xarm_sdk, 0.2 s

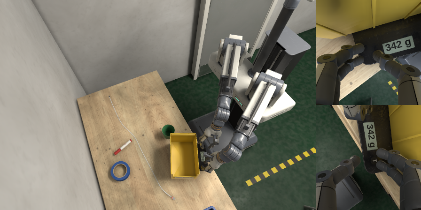R 475 286 61, 38 25 -89, 85 -48 23, 26, tips 0 -22 145, 12 21 146, -12 21 146. L 537 379 54, 35 -18 -92, -66 -74 -10, 14, tips 0 16 145, 12 -15 147, -12 -15 147. Camera 872 612 1261, -17 -51 -85, -92 40 -5
right.set_servo_cartesian([475.5, 286.0, 61.5, 165.8, -23.0, 66.3])
right.set_gripper_position(178)
right.move_thumb(0.0, -22.2, 145.3)
right.move_index(11.5, 21.4, 146.5)
right.move_middle(-11.5, 21.1, 146.4)
left.set_servo_cartesian([536.7, 379.0, 53.6, -173.7, -22.2, -44.3])
left.set_gripper_position(96)
left.move_thumb(0.0, 16.4, 145.5)
left.move_index(11.5, -15.0, 146.8)
left.move_middle(-11.5, -15.0, 146.8)

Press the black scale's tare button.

right.set_servo_cartesian([476.0, 286.5, 53.5, 165.8, -23.1, 66.3])
right.move_thumb(0.0, -22.9, 145.5)
right.move_index(11.5, 22.4, 146.4)
right.move_middle(-11.5, 21.8, 146.4)
left.set_servo_cartesian([535.1, 375.5, 46.7, -173.7, -22.4, -44.3])
left.set_gripper_position(94)
left.move_thumb(0.0, 16.3, 145.9)
left.move_index(11.5, -15.0, 147.0)
left.move_middle(-11.5, -15.0, 147.0)
